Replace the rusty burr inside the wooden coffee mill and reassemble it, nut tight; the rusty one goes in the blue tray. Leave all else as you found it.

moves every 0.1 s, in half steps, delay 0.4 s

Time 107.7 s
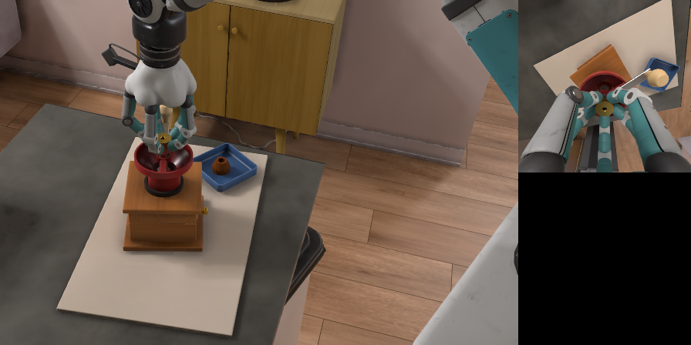C540 R473668462500600500599500490022t500481646i518495646m511516646r489516646l482494646e549557413

hold
R503496499t500507496i489504494m494490494r507492495l511501495
R503494499499498502500t500503499i496502498m498497498r502497498l504500498
Rt500499500i501500500m500501500r500501500l499500500
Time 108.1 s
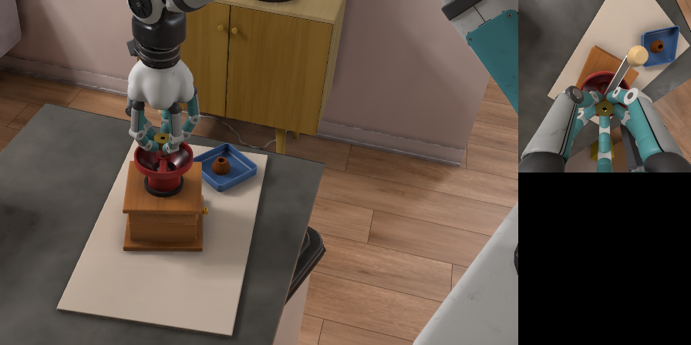C540 R473668462500600501592500460022t500481646i518495646m511516646r489516646l482494646e549557412

hold
Rt500499500m501500500r500501500
R504496500500496500500i500500499r499500500l499499500
R504498500500476500500t500498499i502499499m501501499r498502499l498499499
R503498502500452500500t500497499
R502498501500426500500t500498500l499500500
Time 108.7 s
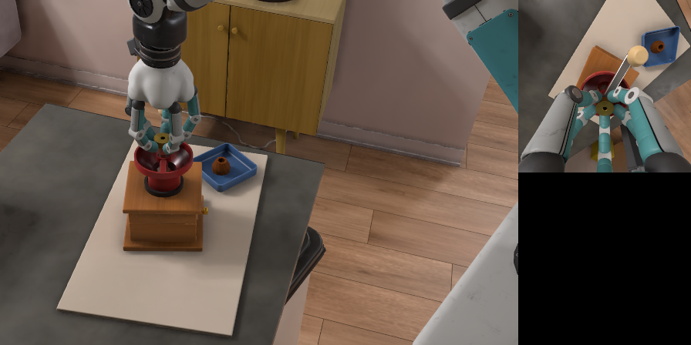C540 R473667462500600500592501461026t500479646i520494647m512518647r488517646l480494646e549556412

R503498499500406500500i502499501m501502501r500501501l499500501
R504498500500396500500m501501501r500501501l498500501
R504498500500394500500t500499500i501499500
R504498500500392500500t500499500
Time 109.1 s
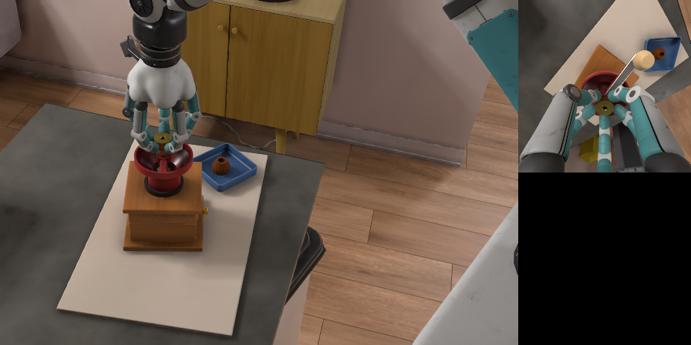C540 R473667463500600500599500484030t500477645i522494646m513518646r486518645l479493645e549556412

R503498499500392500500
R503498499500394500500r499500500
R503498502500394500500
R504498500500392500500
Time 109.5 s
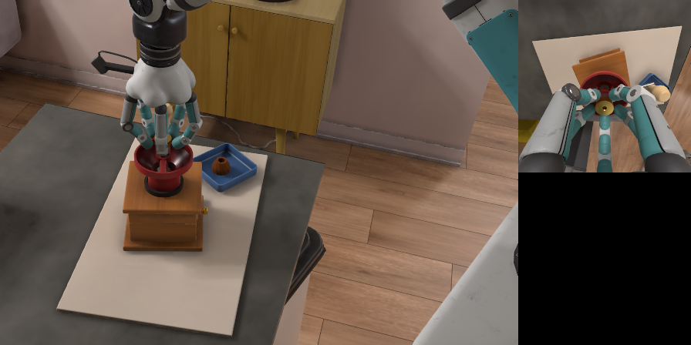C540 R473667462500600500576500564032t500476646i523493646m514519647r486519646l477493646e549556412

R504498500500392500500
R503498499500394500500
R502498501500394500500
R502498501500394500500
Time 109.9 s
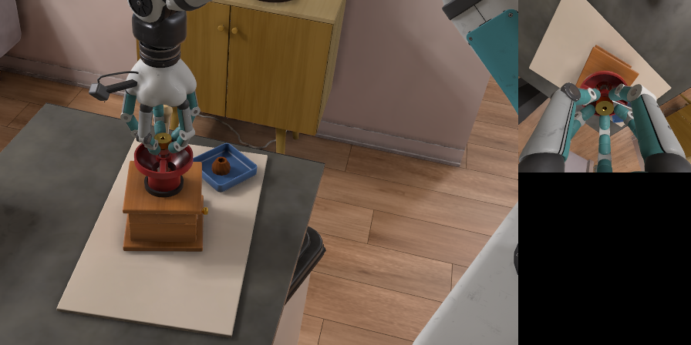C540 R473667463500600500518500598033t500475646i523492646m514519647r486519646l477493646e549556413

R504498500500394500500
R504498500500392500500
R504498500500392500500
R503498499500394500500
